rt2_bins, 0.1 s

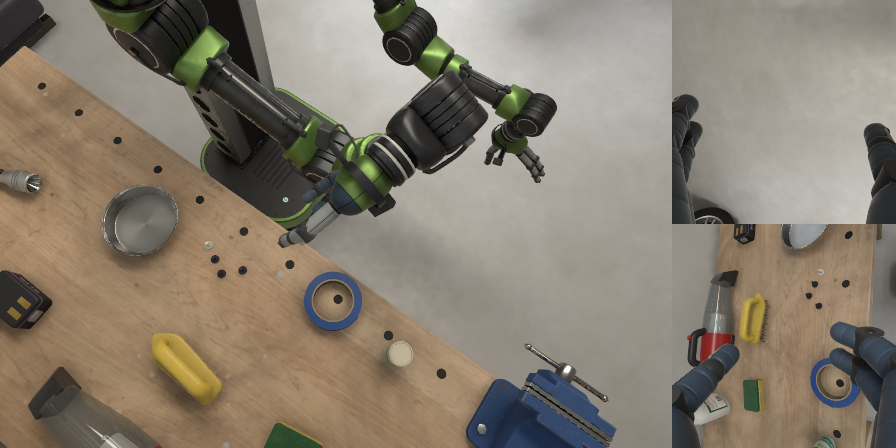R 476 -353 1170, -44 -53 -72, -15 84 -53, 72, tips 0 -45 146, 12 44 147, -12 44 147. L 727 221 641, 48 0 -88, -88 0 -48, 126, tips 0 75 145, 12 -74 147, -12 -74 147. Camera 620 -477 1749, -17 24 -96, 81 58 0

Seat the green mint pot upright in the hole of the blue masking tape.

0 140 126 120 131 135 140 107 128 128 128 128 128 128 128 128 128 128 128 128 128 128 128 0 128 128 128 128 128 128 128 128 128
